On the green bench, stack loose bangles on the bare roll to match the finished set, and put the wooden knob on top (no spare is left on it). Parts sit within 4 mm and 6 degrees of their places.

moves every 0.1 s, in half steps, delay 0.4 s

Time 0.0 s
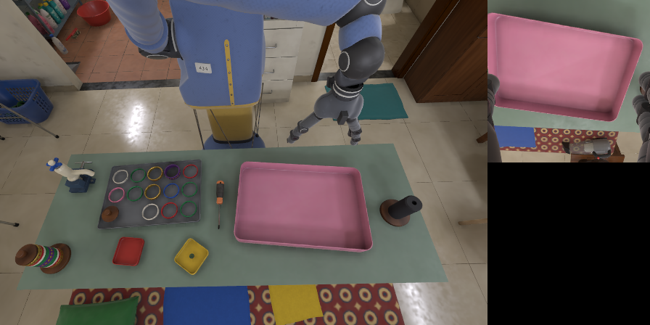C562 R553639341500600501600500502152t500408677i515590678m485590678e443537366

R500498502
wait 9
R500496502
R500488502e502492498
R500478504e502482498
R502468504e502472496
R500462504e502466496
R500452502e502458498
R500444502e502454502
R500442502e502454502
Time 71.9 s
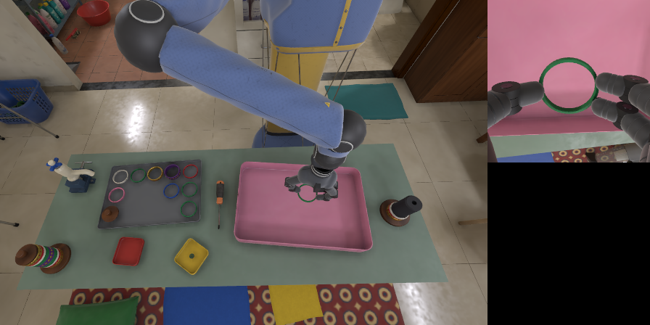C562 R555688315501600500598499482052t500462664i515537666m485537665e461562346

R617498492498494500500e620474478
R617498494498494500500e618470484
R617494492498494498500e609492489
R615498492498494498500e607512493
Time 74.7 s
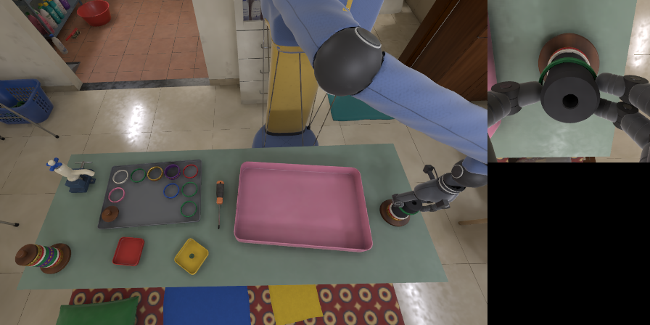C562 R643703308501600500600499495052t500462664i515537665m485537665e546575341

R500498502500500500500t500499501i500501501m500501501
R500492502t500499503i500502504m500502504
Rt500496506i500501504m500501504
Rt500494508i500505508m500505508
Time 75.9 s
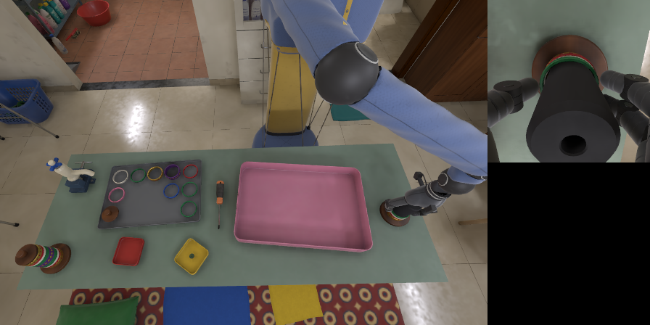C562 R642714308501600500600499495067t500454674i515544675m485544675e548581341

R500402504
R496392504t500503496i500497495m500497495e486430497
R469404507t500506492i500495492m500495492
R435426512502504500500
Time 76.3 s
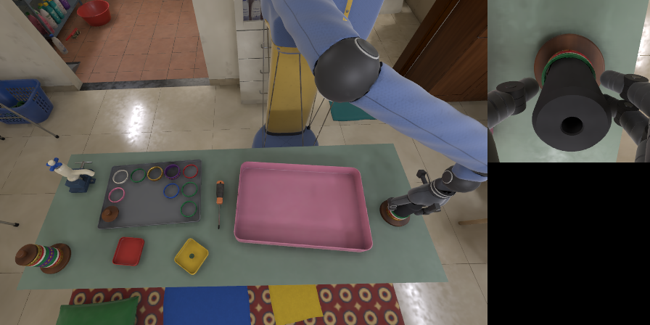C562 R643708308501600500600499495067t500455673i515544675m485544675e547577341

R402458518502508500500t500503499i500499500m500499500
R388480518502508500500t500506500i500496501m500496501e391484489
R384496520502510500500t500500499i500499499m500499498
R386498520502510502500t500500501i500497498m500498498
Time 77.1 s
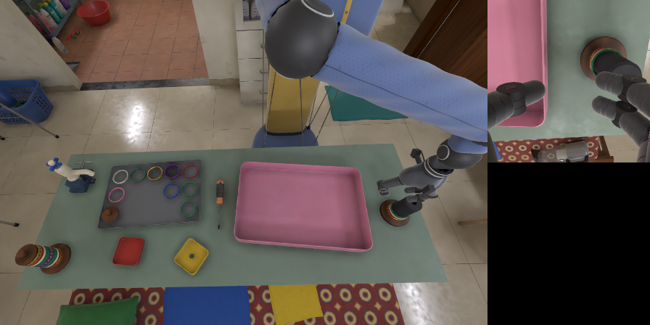C562 R615682313502600499599498488052t500462666i515537668m485537668e511558337

R386502522502510502500e392502519
R388498520502510502500e394500523
R388500520502510502500e397500527
R390498521500510500500e397502533
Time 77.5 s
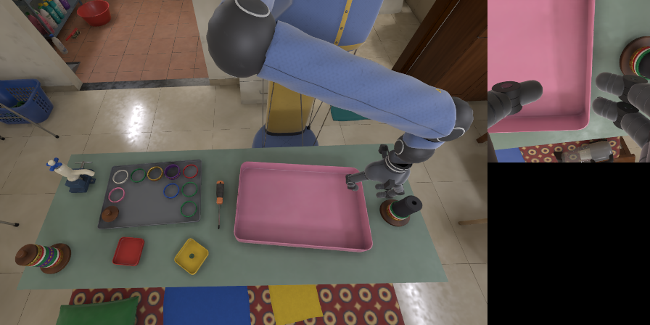C562 R591682317502600499598498481055t500460665i515538666m485538667e488557339

R390496521500508500500e392500539
R388498522502508502500e400500542
R388498520502510502500e402502546
R390498521500510502500e399502551
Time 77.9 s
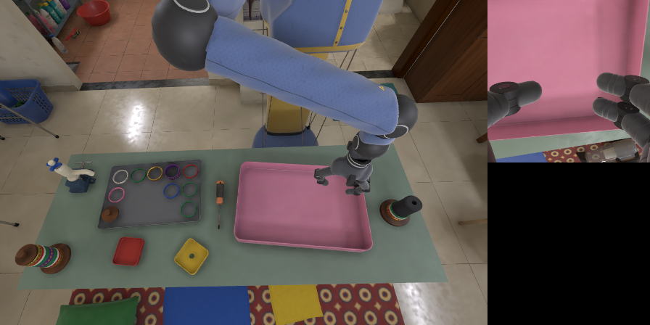C562 R567682321502600499597498474056t500460664i515539666m485538666e464556345

R390496521500510500500e401500558
R390498521502510500500e402502562
R390498521502510502500e406502564
R390498523500510502500e410504568
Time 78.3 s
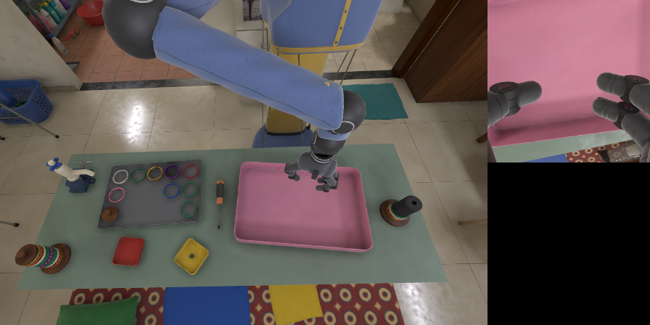C562 R543682325502600499595498468056t500460664i515539666m485538666e443556356

R390496521500510502500e409504574
R390496521500510500500e417506577
R390498521502510500500e421508579
R390498521502510502500e423508582
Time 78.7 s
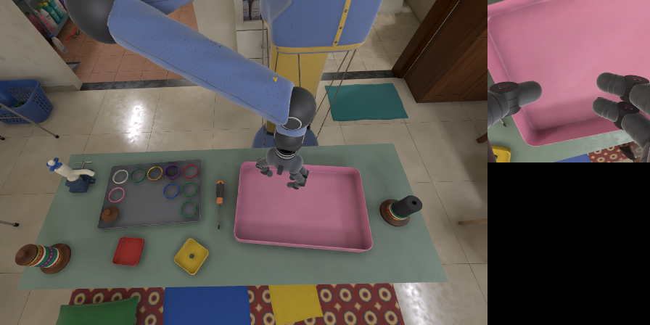C562 R519683329502600499592498461056t500460664i515539666m485538666e422556369

R388498520500510502500e426510586
R390496521500510502500e430510588
R390496521500510502500e434512591
R392498521500508502500e440512589
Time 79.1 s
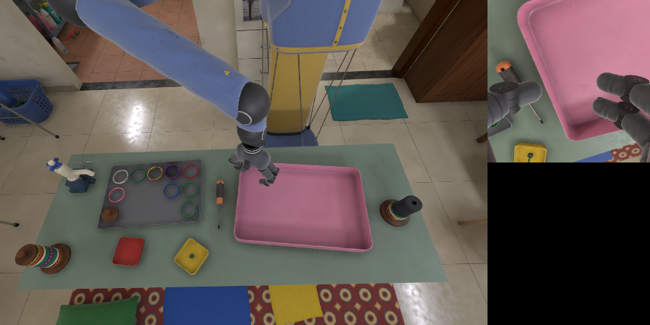C562 R495682332502600499589498454056t500460664i515539666m485538666e405557387

R390498521500508502500e446512588
R388498520500510502500e452514586
R390498521500510502500e459516583
R390496521500510500500e463516583
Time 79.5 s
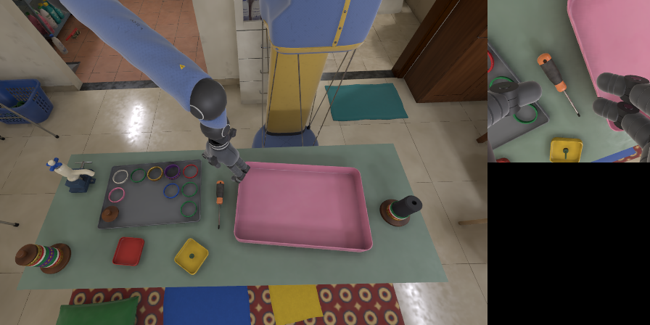C562 R471682336502600499585498448056t500460664i515539666m485538666e391559406

R390496521500510500500
R388496522500510502500
R390498523500510502500
R392498519500510502500
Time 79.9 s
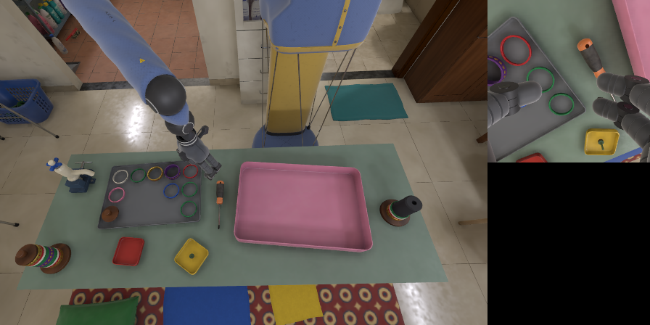C562 R447682340502600499582498443056t500460664i515539666m485538666e382562424

R390500519500510502500
R390502521500510502500
R390510521500510502500
R392518521500510502500
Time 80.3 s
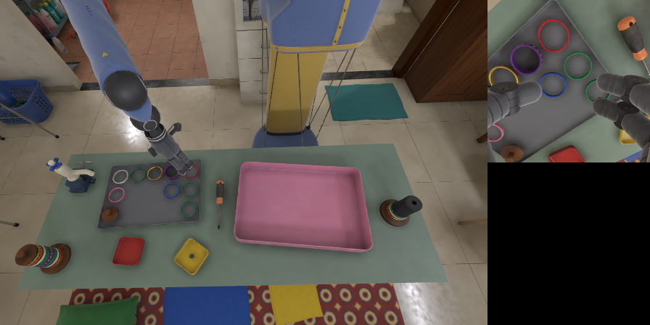C562 R423682344502600499577497437056t500460664i515539666m485538666e376566441

R396530519500510502500
R402544518500510502500
R414562515500510504500e498506502
R427578514500510504500e499504492
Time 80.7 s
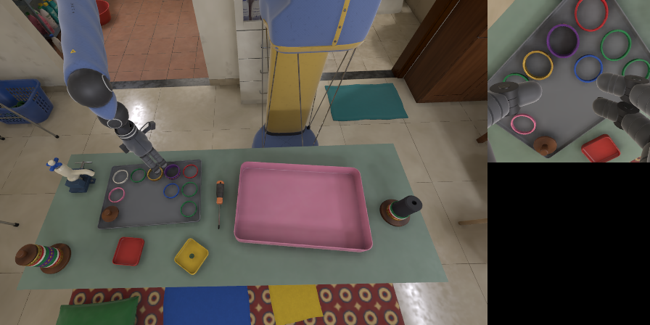C562 R399684348502600499573498431056t500460664i515539666m485538666e373570452

R439586511498508502500e502506480
R449588510498506502500
R467574509
R486554505
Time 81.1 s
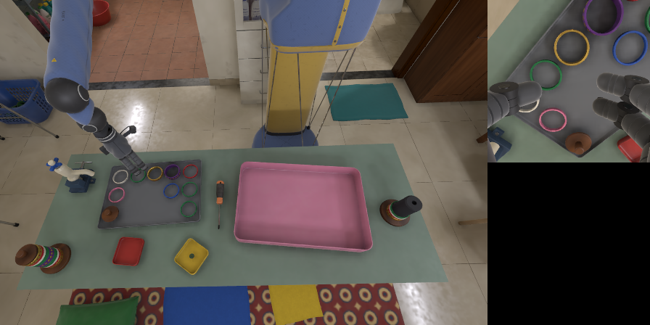C562 R379696352502600499567498426056t500460664i515539666m485538666e373571454

R498528502e503514484
hold
hold
hold
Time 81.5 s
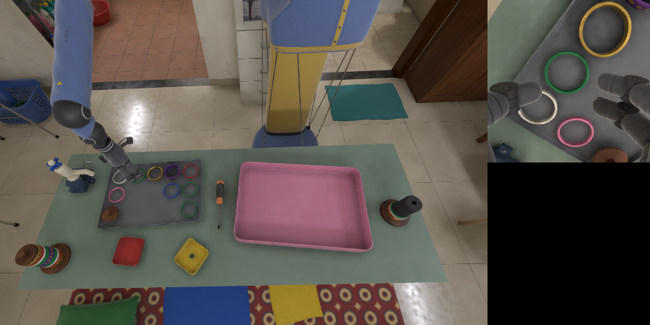C562 R369713353501600499565499424056t500460664i515539666m485538666e374573449

hold
hold
R504496500
R506496501
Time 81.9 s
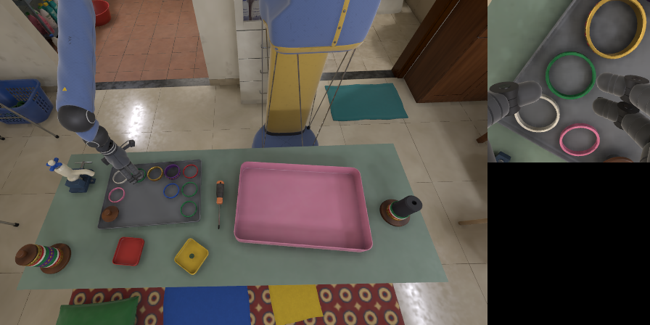C562 R369716353501600499565498424056t500460664i515539666m485538666e374574450

hold
hold
hold
R502508502
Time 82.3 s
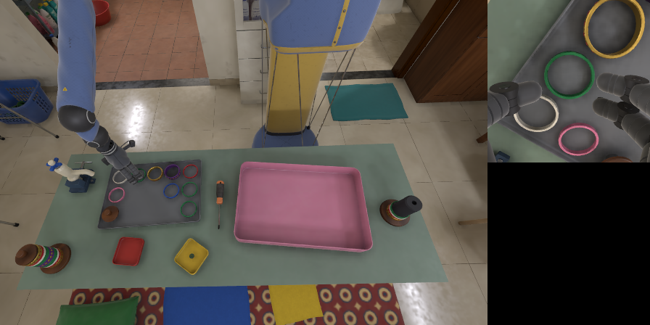C562 R369716353501600499565498424056t500460664i515539666m485538666e374574450

R502520502
R504528502
R504532500e506518478
R502526502
R502520504
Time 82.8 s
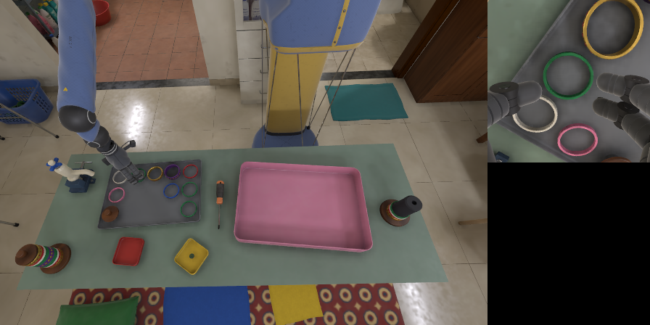C562 R369718353501600499565498424056t500460664i515539666m485538666e374575448

hold
R502500502
Rt500502500i500499500
Rt500504499i500497499m500498499
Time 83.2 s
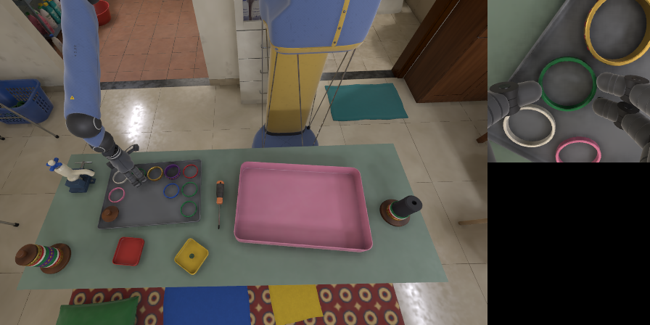C562 R369724353501600499565499424056t500460664i515539666m485538666e375577446

Ri500496499m500497499
Rt500504499
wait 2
R504486502
R504472502
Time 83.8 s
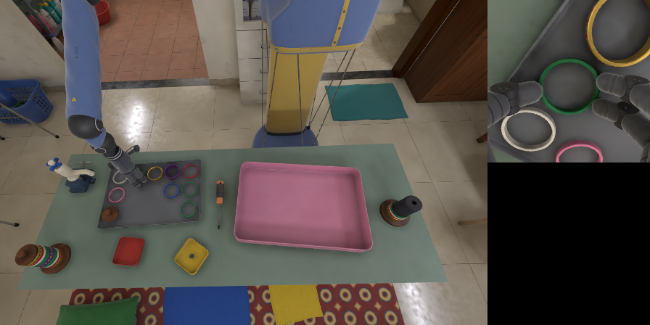C562 R369725353501600499565498424055t500461664i515538666m485538666e375577446

R508452503
R514434499t500503499m500498499
R532414497500498500500t500504499i500497499
R551404494502496500500i500496499m500497499
R565402492502494500500t500505498m500496499
R577410489502492500500t500506498i500495498
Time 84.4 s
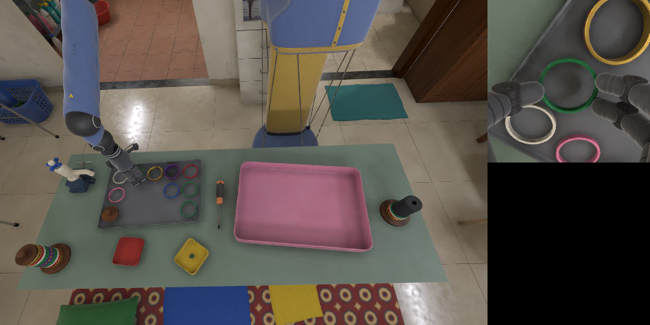C562 R370718353501600498565498424052t500462664i515537665m485537665e374576450

R592426486502490500500
R602442483502488498500e505484468
R612460484502488498500e508484459
R616472482502490498500e508488449
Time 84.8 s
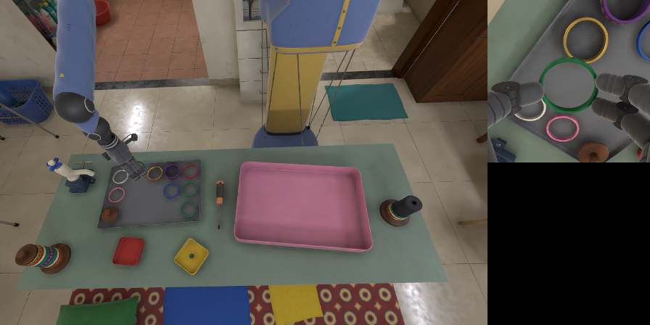C562 R379702352501600498567498426052t500462664i515537665m485537665e373574454

R618484484502490500500e513490443
R618488484500490500500
R618492484500488498500
R618496484500488498500
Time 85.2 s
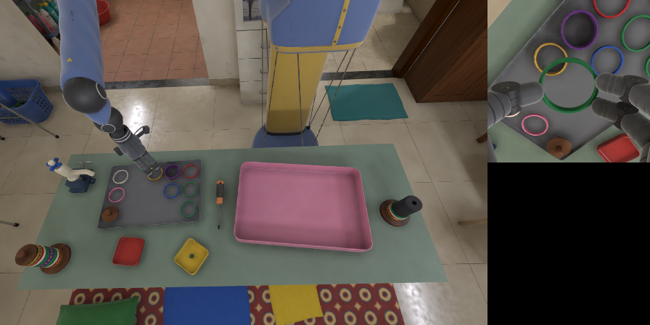C562 R402689348500600498573499431052t500462664i515537665m485537665e374571448

R618498482500490498500
R618498482500490498500e531492420
R618496482500490498500
R616494484500490498500
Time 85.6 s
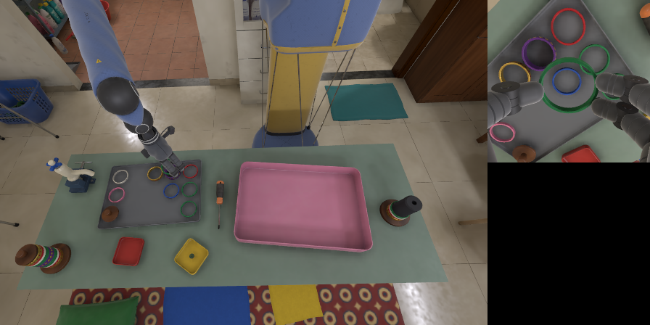C562 R426687344500600499578499437052t500462664i515537665m485537665e378569434

R616496484500490500500
R616496482500488500500e546496414
R618498484500488498500e554496412
R618496484500490498500e553494416
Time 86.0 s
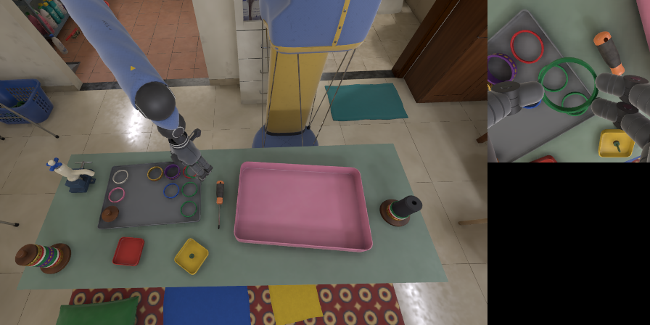C562 R451688340501600499582499443052t500462664i515537665m485537665e385567417

R616496484500490498500e559502417
R616496482500490500500e564500415
R616500484500490500500e567502417
R616496484498490500500e571504422
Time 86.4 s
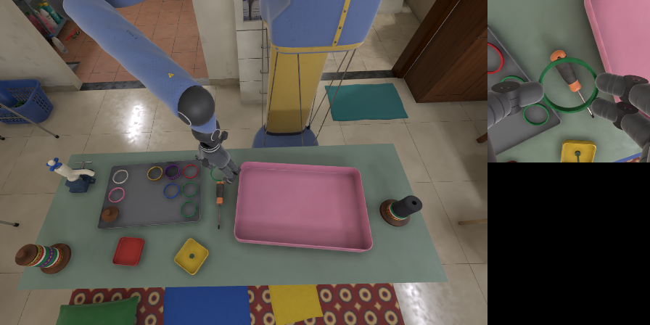C562 R475688336501600499587499450052t500462664i515537665m485537665e396566397

R618496484498488498500e575508426
R618496484500488498500e581506427
R616496482500490500500e589496425
R616496482500490500500e599470426
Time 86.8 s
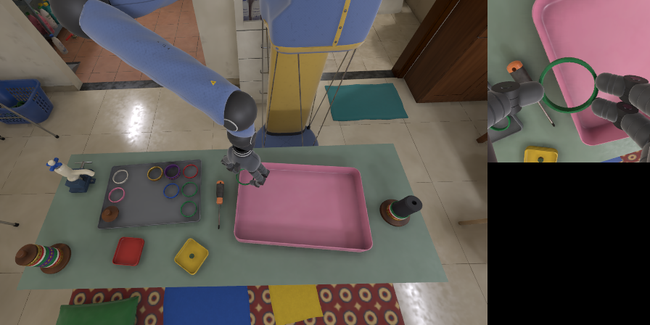C562 R496688332501600500589499455052t500462664i515537665m485537665e407566383

R618498484500490498500e598472434
R618496484498490498500e597490442
R616496484498490500500e597504446
R616494482498490500500e597506450
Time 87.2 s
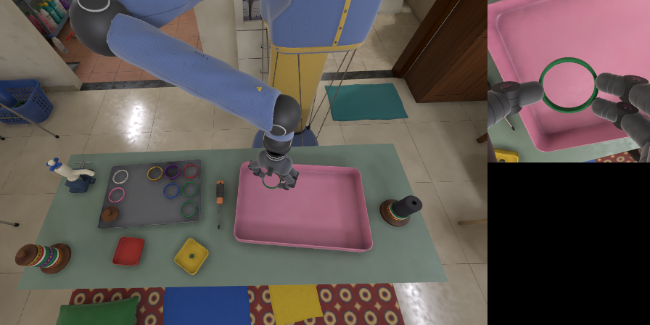C562 R524687328501600500593499464052t500462664i515537665m485537665e432563362

R616498484500488498500e596508456
R616500484500488498500e598510460
R616498482500490500500e606510463
R618496482498490500500e607508467
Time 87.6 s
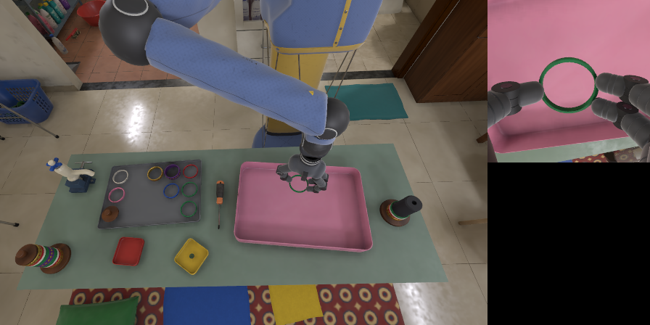C562 R548687324501600499596499470052t500462664i515537665m485537665e454562349

R618498484498490500500e603510473
R616496484498490500500e606508477
R616498484498490500500e608508481
R616496484498490498500e609508487
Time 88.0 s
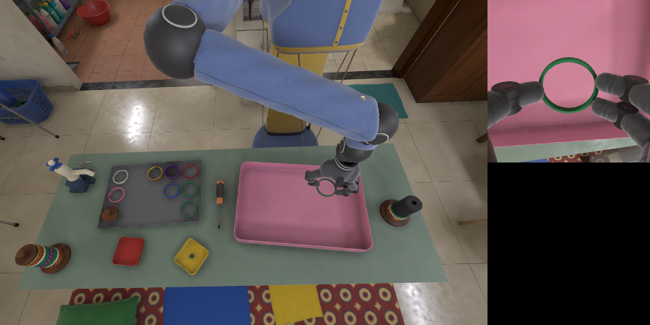C562 R570687320501600500597499477052t500462664i515537665m485537665e471562343

R616498484498490498500e607508493
R616498482498490500500
R616496482498490500500
R618494484498492498500e616504504
